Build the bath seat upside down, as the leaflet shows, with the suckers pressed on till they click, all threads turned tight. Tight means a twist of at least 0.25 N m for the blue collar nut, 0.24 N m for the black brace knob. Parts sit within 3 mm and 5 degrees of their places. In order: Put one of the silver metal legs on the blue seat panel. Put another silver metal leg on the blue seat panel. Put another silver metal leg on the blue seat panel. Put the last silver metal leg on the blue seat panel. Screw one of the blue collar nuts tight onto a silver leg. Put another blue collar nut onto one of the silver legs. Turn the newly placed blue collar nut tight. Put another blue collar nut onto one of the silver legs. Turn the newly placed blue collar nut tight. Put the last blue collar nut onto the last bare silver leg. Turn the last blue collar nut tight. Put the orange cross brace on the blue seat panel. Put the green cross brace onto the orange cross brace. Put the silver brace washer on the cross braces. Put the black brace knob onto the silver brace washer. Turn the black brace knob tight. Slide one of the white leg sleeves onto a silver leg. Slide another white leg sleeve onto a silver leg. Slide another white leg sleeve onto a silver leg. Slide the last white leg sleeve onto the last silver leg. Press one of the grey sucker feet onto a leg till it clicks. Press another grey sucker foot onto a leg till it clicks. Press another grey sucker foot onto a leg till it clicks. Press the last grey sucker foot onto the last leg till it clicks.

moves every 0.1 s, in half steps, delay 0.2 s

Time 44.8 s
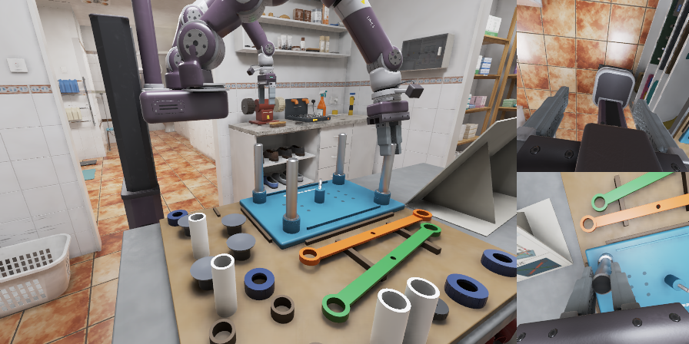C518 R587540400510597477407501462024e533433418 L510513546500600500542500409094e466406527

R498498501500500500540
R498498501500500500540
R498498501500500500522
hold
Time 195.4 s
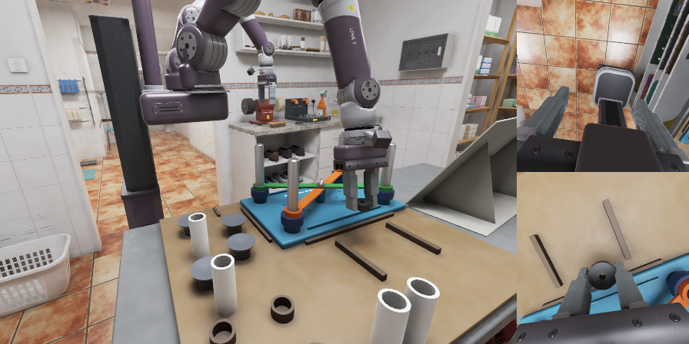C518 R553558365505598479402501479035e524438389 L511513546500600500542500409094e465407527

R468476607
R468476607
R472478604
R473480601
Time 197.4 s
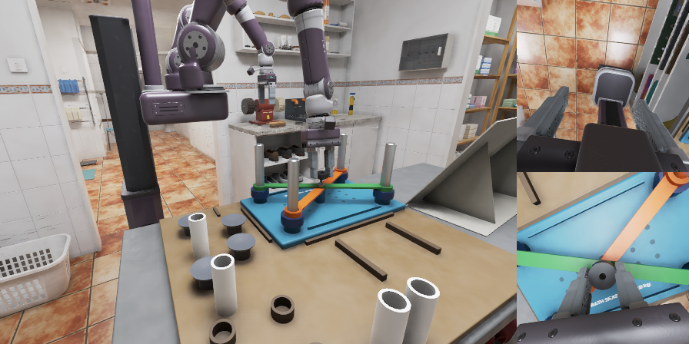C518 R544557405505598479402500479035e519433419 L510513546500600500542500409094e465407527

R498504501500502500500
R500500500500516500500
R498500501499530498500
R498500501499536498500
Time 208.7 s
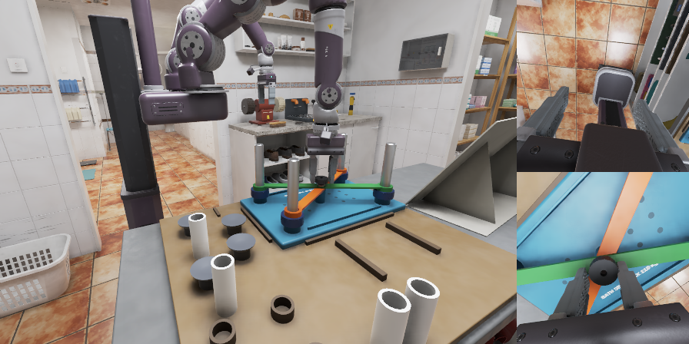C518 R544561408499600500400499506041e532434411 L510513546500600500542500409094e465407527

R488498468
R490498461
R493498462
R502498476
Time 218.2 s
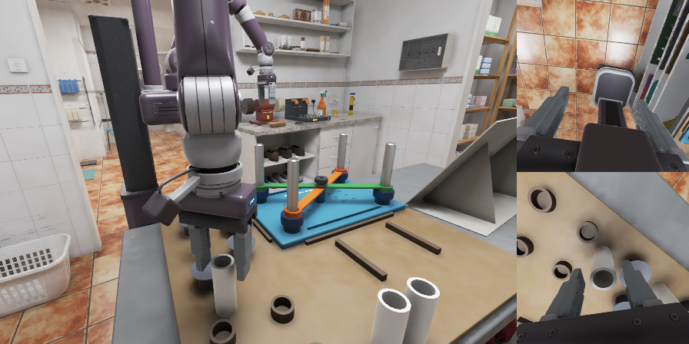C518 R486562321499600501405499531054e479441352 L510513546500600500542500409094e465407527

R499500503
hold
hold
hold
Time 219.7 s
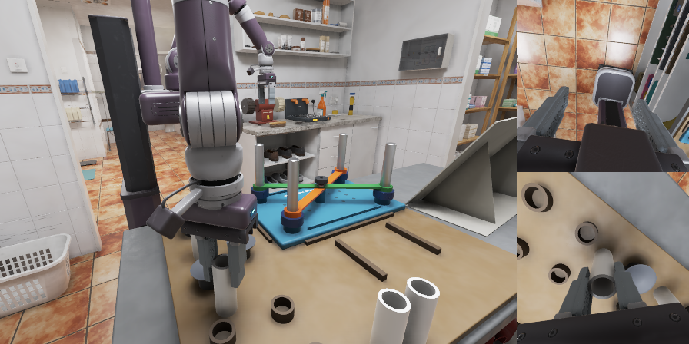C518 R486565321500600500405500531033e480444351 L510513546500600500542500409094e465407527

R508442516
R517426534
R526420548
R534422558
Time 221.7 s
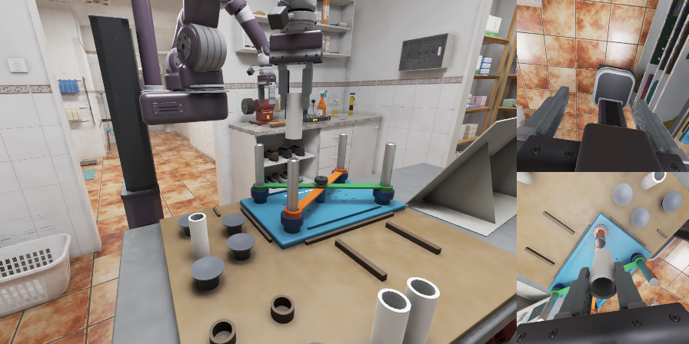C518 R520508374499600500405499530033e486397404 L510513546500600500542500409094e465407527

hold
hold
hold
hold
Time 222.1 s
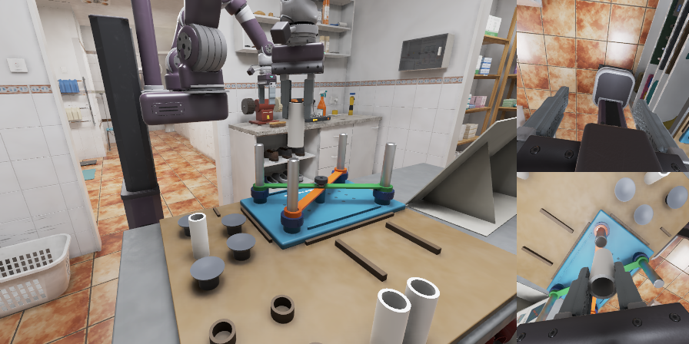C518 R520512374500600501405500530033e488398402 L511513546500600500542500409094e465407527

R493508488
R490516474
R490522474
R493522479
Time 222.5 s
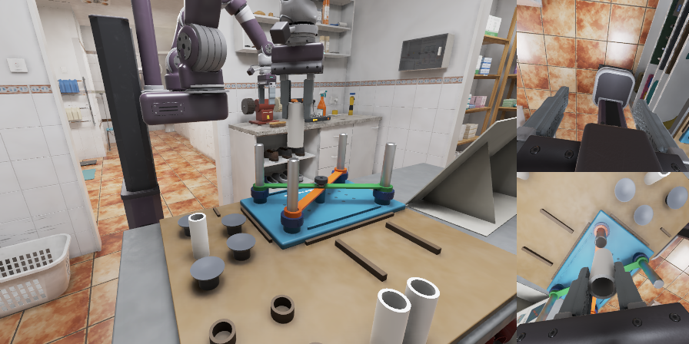C518 R520512374500600501405500530033e488399402 L511513546500600500542500409094e465407527

R494522489
R497520499
R497518503
R496518501
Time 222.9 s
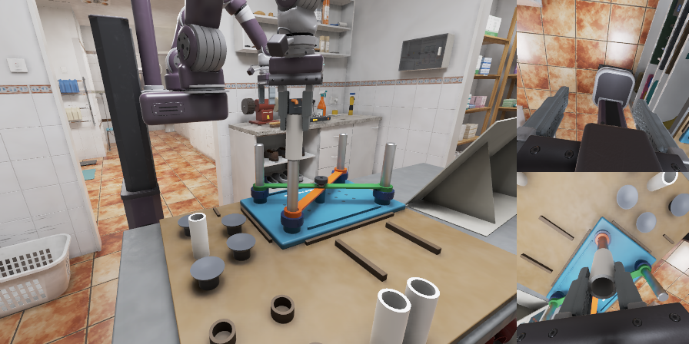C518 R519518369500600501405499530033e491402396 L511513546500600500542500409094e465407527

hold
R498502501
hold
hold
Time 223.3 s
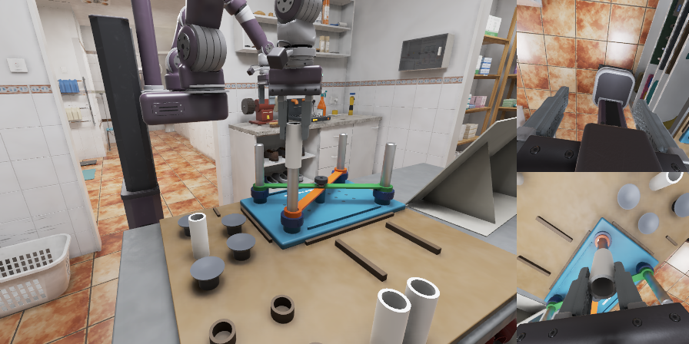C518 R519522369500600501405500530033e493404394 L511513546500600500542500409094e465407527

hold
hold
R498516501e514506486
R498536501e527518473 Le503498501
R497554499
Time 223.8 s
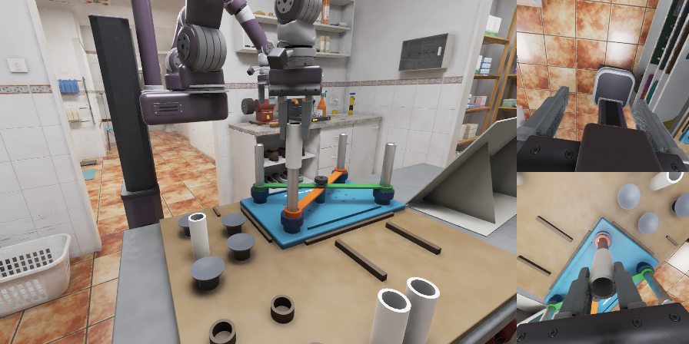C518 R519522369500600501405500530033e493404394 L511513546500600500542500409094e465407527

R497566499
R498568501
R498566501
R497552499
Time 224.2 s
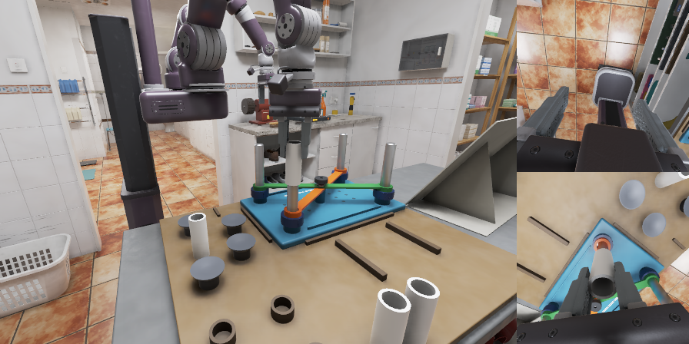C518 R519533369499600501405499530033e500410387 L511513546500600500542500409094e466407527

R499538498
R500522500
R500510500
R499502498
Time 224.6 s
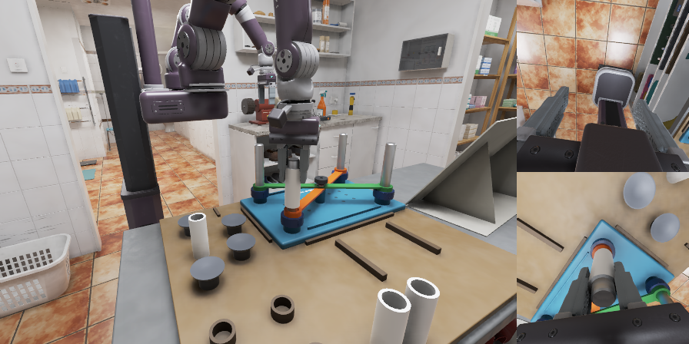C518 R519546369500600501405499530033e506420381 L510513546500600500542500409094e466407527

hold
hold
R498498501
hold
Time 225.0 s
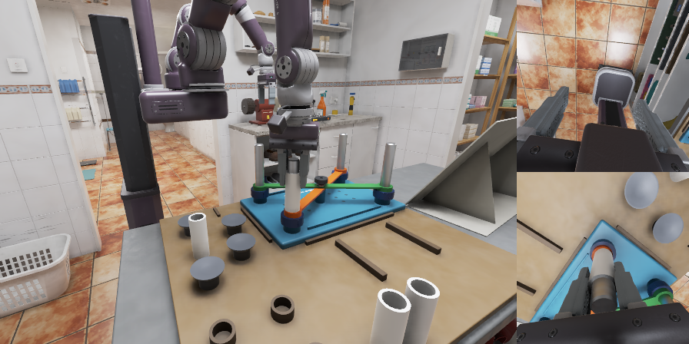C518 R519547369500600501405500530033e507421381 L510513546500600500542500409094e466407527

hold
hold
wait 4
R498498501500500500521
hold
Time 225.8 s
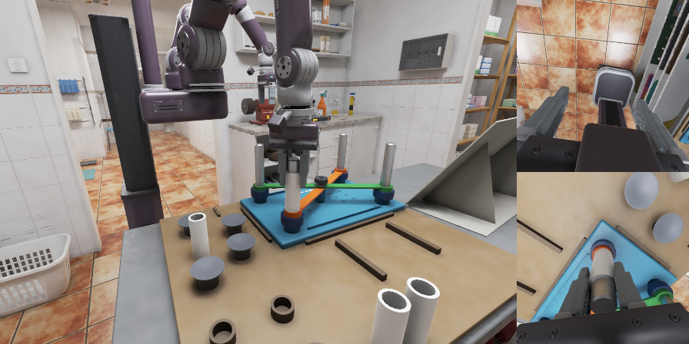C518 R519547369500600501405500530033e507421381 L510513546500600500542500409094e466407527

hold
hold
R496494501
R496476501
R496454499
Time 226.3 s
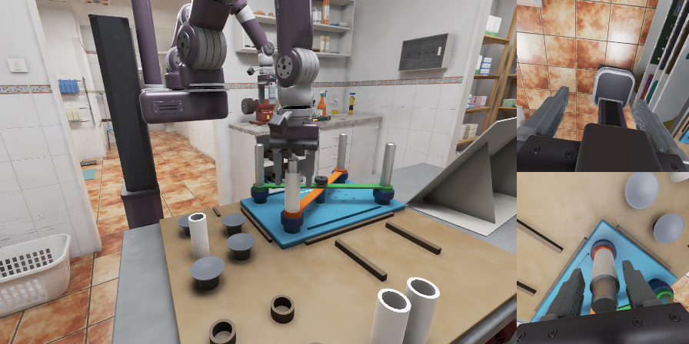C518 R519547369500600501405500530054e507421381 L511513546500600500542500409094e466407527

R493428498497504499500
R482416496496508501500
R451434488489518506500
R422466477484528508500
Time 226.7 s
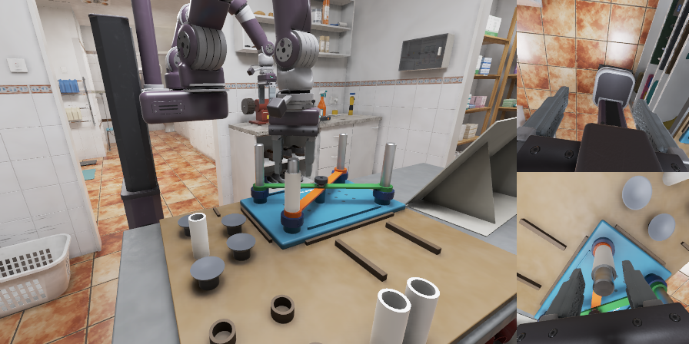C518 R518538369500600500405501531054e502413385 L511513546500600500542500409094e466407527

R408502469482534509500
R407528467481534511500
R410542469481534513500
R409546471482536515500
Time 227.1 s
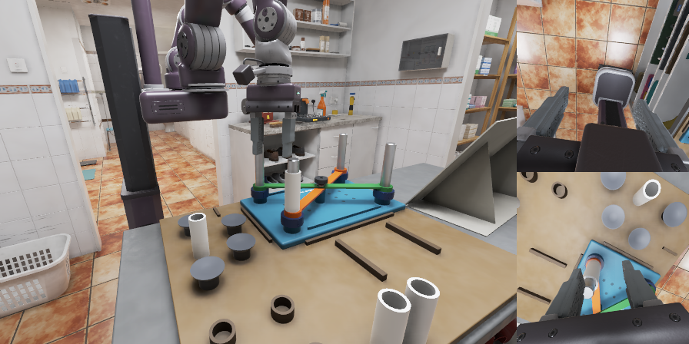C518 R504530364495599490412501548054e492407389 L510513546500600500542500409094e466407527

R408548474483536517500
R410548475483534517500
R415546476483532517500
R422546477485530516500
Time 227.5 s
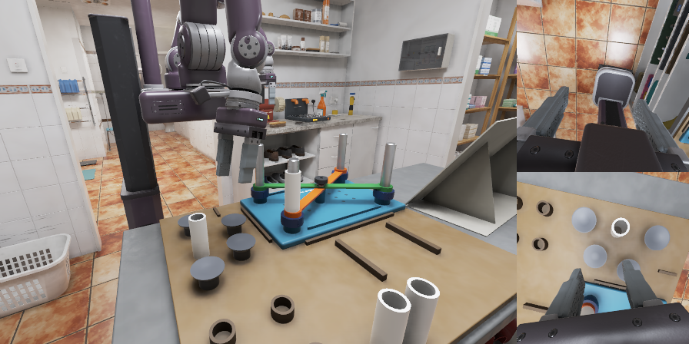C518 R485540358482596481428500569054e484418389 L510513546500600500542500409094e466407527

R446540486490524512500
R468530494493516509500
R487516498
hold
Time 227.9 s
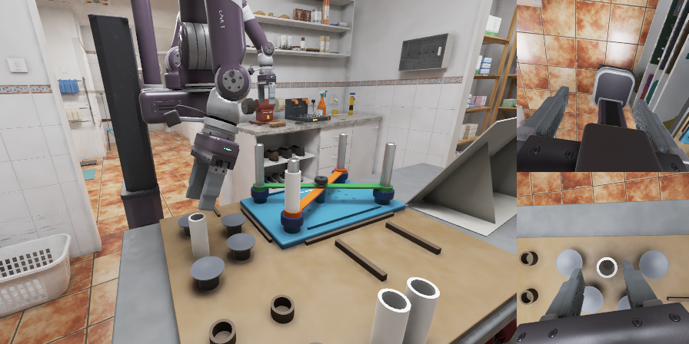C518 R469550353467592478444501583054e480431387 L510513546500600500542500409094e466407527

hold
hold
R496514501
R494528502501500502500
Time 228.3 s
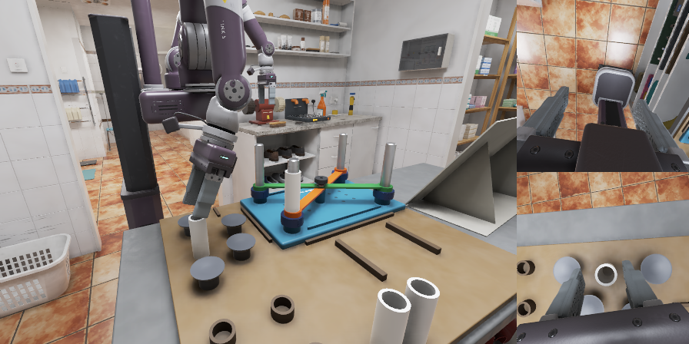C518 R468552353465591477447501585054e480433386 L510513546500600500542500409094e466407527

R496538501e509534478
R496544501502500499500
R498536501
R499522503
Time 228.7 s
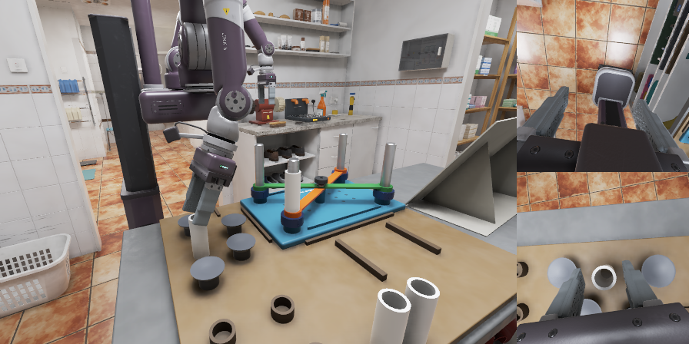C518 R467558353464590477447500585054e481438384 L510513546500600500542500409094e466407527

R499510503e502510495
Re502502495
hold
hold
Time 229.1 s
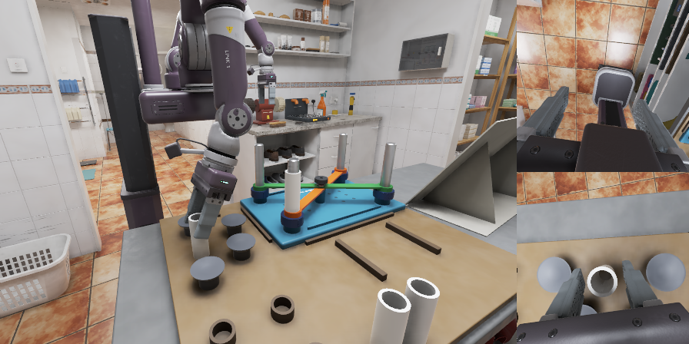C518 R467564353464591478447500585054e482444381 L510513546500600500542500409094e466407527

R498498501500500500460
R498498501500500500460
R498498501500500500460
R498500501500500500490
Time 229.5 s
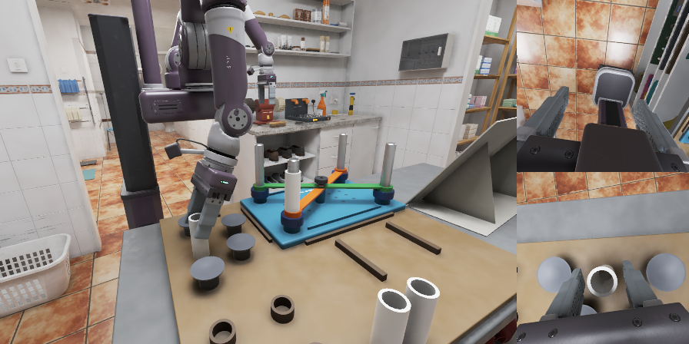C518 R467564353464591478447500585043e482443381 L510513546500600500542500409094e466407527

R499496503500502500490
R499480503500504500490
R502462506500510500500
R507446519500528500500
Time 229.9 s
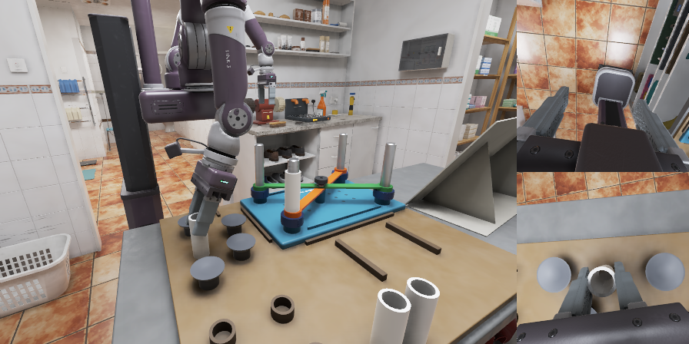C518 R467563353464591478448499585033e482443381 L510513546500600500542500409094e466407527

R516436533500544500500
R525436544500552500500
R530440553503554501500
R534444558503556501500
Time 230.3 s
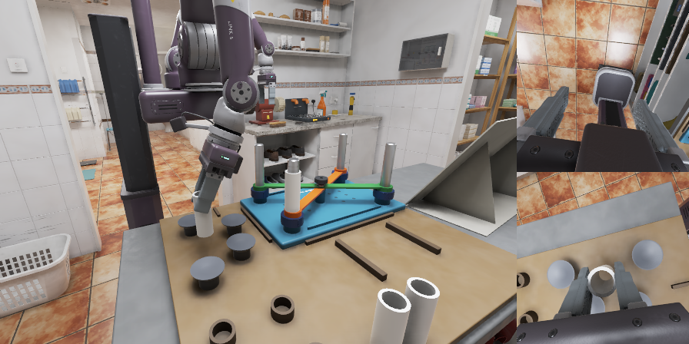C518 R470551358460591486469501595033e484433383 L510513546500600500542500409094e466407527

R536446559502556499500
R537448561504556499500
R539448562504556499500
R539446560504558499500
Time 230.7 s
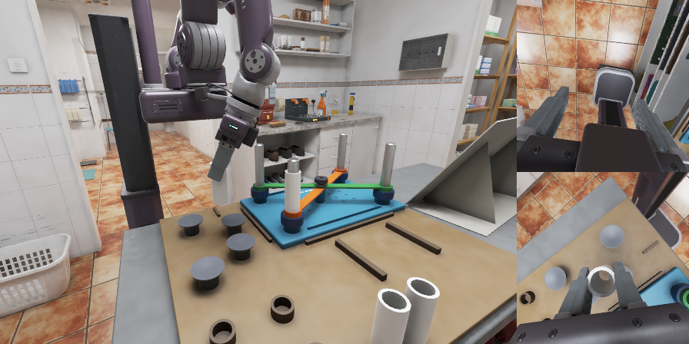C518 R478539370458591503509502600033e489422387 L511513546500600500542500409094e466407527

R539446560504558499500
R541446560504556499500
R541444560502556499500e491462529 Le500502500
R543444559502556499500e492458524 Le500504500
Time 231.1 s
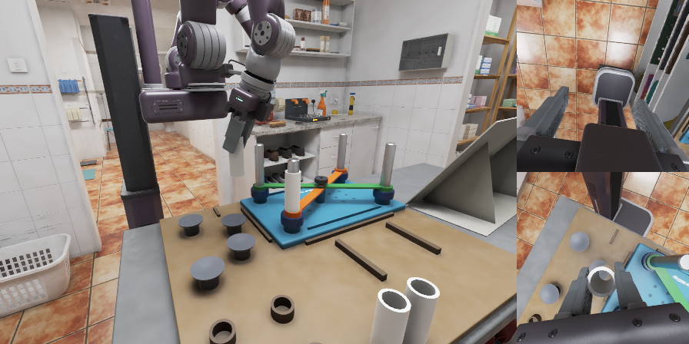C518 R487527383463591520549501587033e489413394 L510513546500600500542500409094e466407527

R542446557504556499500
R539450556504554499500
R537454550504550499500
R529472539504540499500
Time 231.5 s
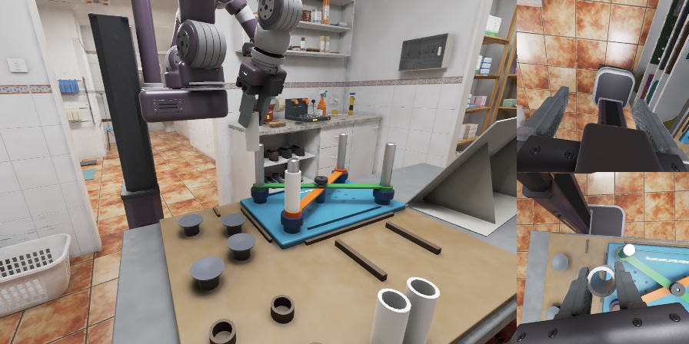C518 R497516395474591533580501560033e486404401 L511513546500600500542500409094e466407527

R518492527502528499500
R509500514
R503500503502506499500
hold
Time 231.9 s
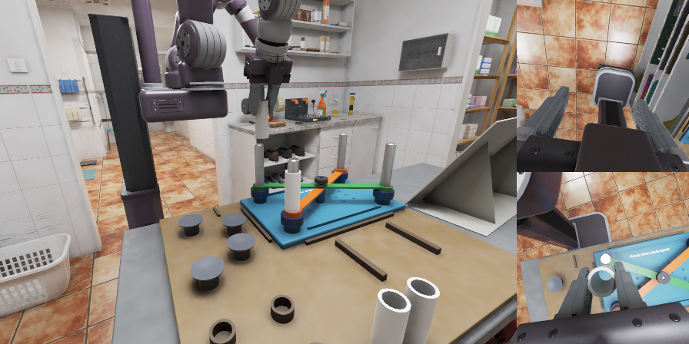C518 R502511402483591539592500539033e482401406 L510513546500600500542500409094e465407527

R497498499500500500500
hold
R497500503
R491508516
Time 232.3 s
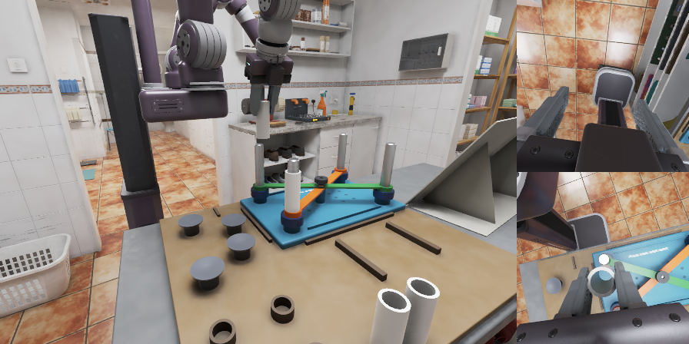C518 R503511402484590540593500537033e482401406 L510513546500600500542500409094e465407527

R483514530499500498500e503494503 Le500502500
R483518530e508496499
R485520524e514498493 Le500502500
R490522514
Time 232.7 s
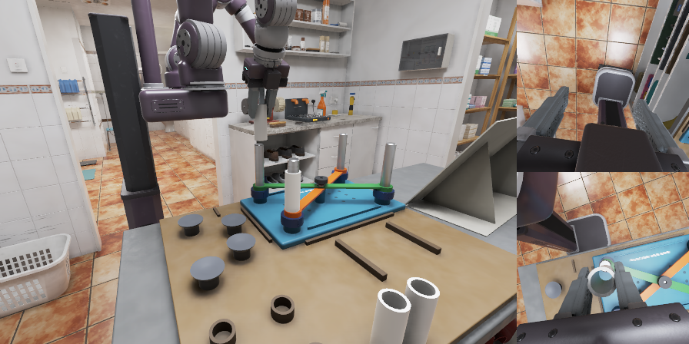C518 R501514407485591539593500537033e483401407 L510513546500600500542500409094e465407527

R495522504
R499522498
R497520499
R496512499
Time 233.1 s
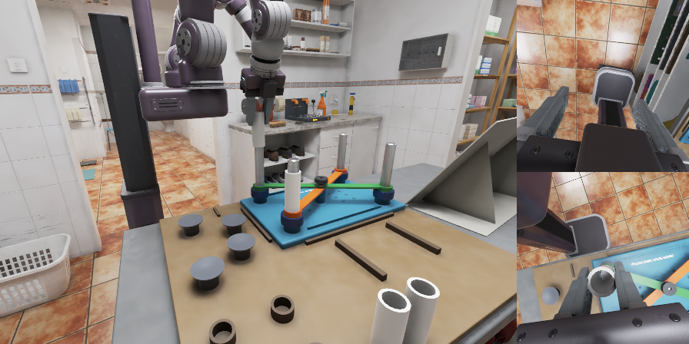C518 R500519409485591539593499537033e486402405 L510513546500600500542500409094e465407527

hold
hold
hold
R497514499
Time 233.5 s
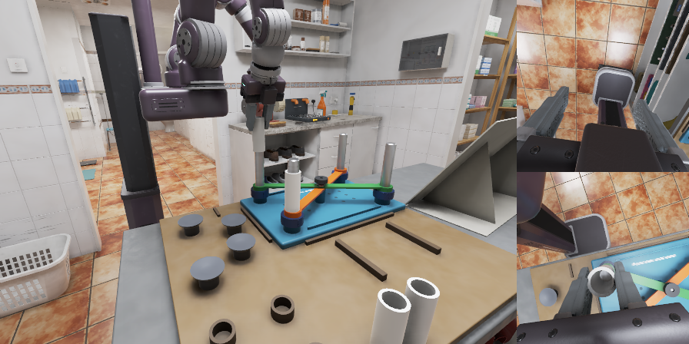C518 R500521409485591540593499537033e488404403 L511513546500600500542500409094e465407527

R497536499
R497554499
R497566499
R497570499
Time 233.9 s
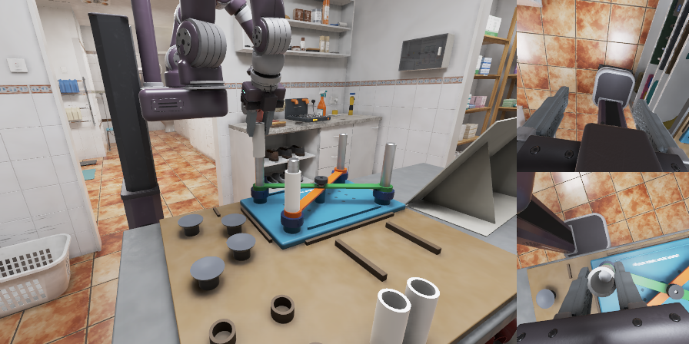C518 R500527409485591540593499537033e491407400 L510513546500600500542500409094e465407527

R497568497
R497554497497500499500
R497538497
R497522497
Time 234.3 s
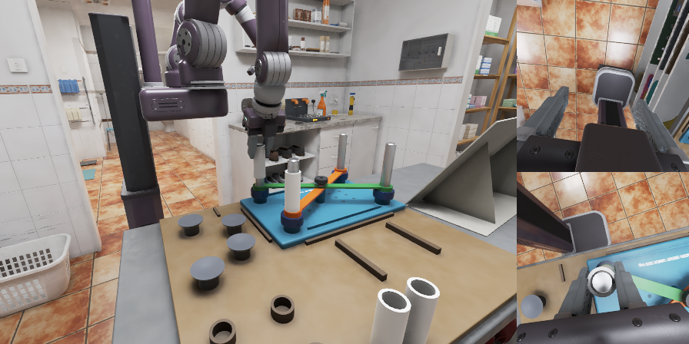C518 R500542409484590540593499537033e500419393 L511513546500600500542500409094e465407527

R497512497
hold
R497500497
hold
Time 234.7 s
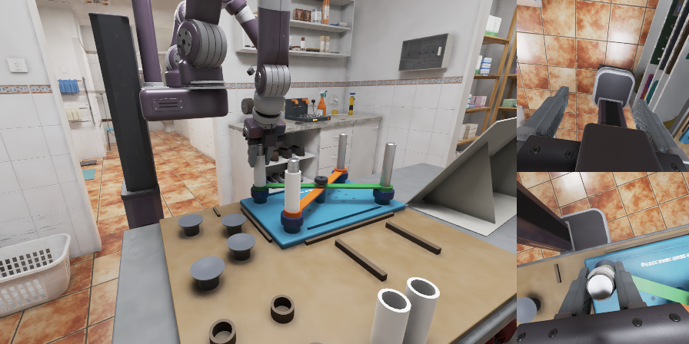C518 R500547409485591539593499537033e503424391 L511513546500600500542500409094e465407527

hold
R497498499
hold
hold
R497498499500500500500
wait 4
R498498501500500500521
hold
hold
hold
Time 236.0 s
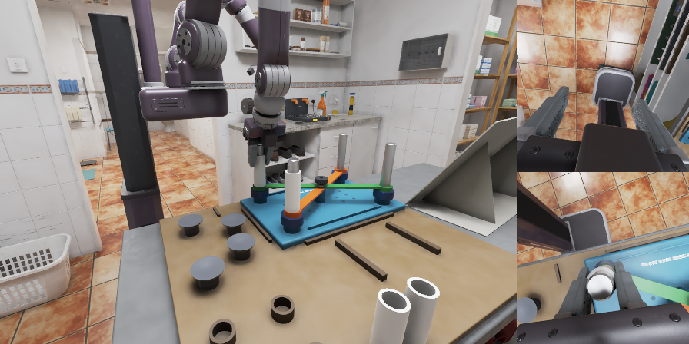C518 R500547409485591539593500537044e503424391 L511513546500600500542500409094e465407527

R497494499
R497476499
R497456497499500498500
R500432489497504499500
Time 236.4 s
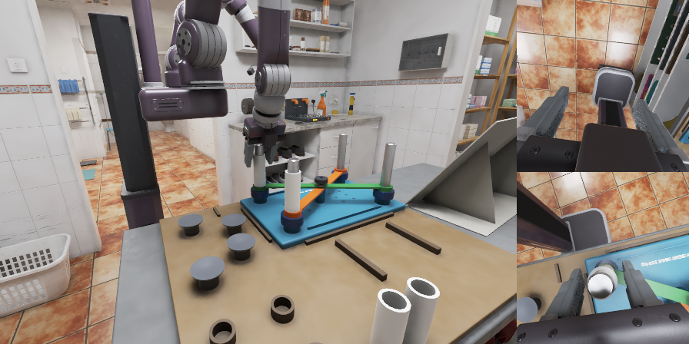C518 R500546409485591539593500537054e503424391 L511513546500600500542500409094e465407527

R508420474493510498500
R517438447483524495500
R527464422476538494500
R534486407473544497500
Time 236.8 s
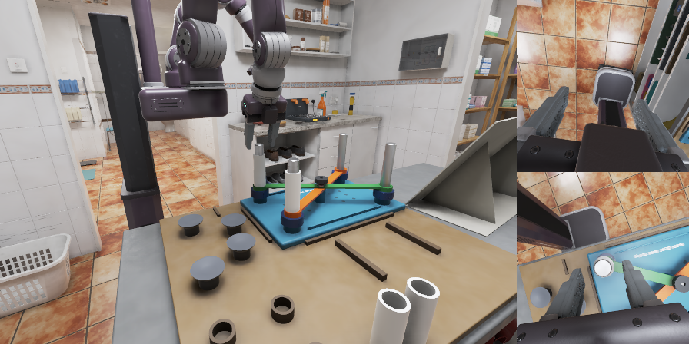C518 R501531404489593535595499532054e495412396 L510513546500600500542500409094e465407527

R535498402472544499500
R535506402472544499500
R533508403475544501500
R531506404478544504500
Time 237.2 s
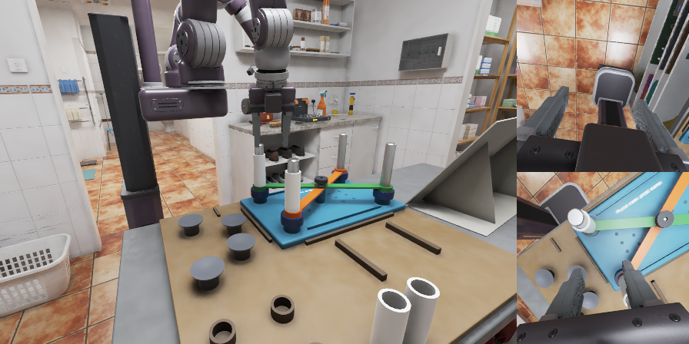C518 R509529385500598518600500500054e490407395 L510513546500600500542500409094e465407527

R531506404482544504500
R531506404484544504500
R530508406488544502500
R531508408494544500500
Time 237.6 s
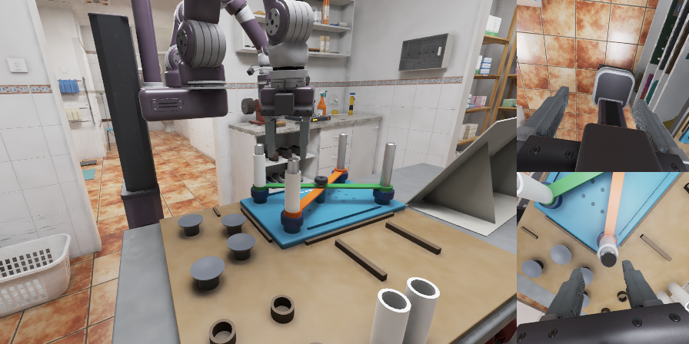C518 R516531364501600505595501467054e493410388 L510513546500600500542500409094e465407527

R530506406496544499500
R531506408499544498500
R531506410504544494500
R534506411507546491500
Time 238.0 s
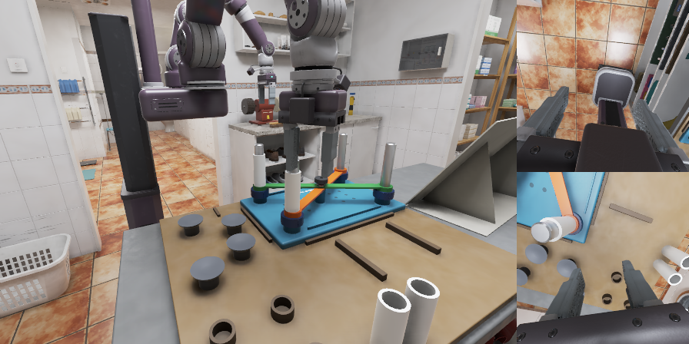C518 R522532344500600501579501439054e497417379 L511513546500600500542500409094e465407527

R534508411508546487500
R536512411507544483500
R536518411508544480500
R535528415508544476500
